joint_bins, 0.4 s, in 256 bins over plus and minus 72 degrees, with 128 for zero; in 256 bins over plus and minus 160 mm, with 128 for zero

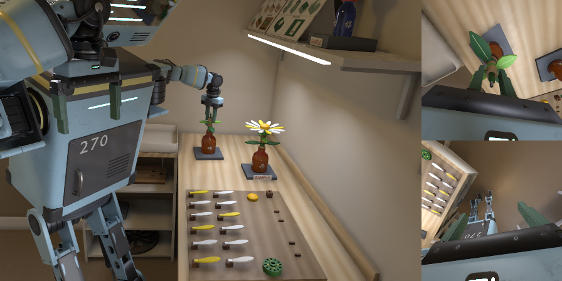R joints 129 46 -65 118 128 -116 85, 303 -206 519, 0 0 -100, 0 -100 0, 110. L joints 103 131 -100 67 96 -80 24, -65 807 209, -1 -1 -100, 100 -3 -1, 32. Torso joints 485. Base. Camera 828 -592 733, -50 79 -36, 83 56 7

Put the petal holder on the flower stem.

128 128 128 128 128 128 128 255 117 134 145 146 131 119 140 73 128 128 128 128
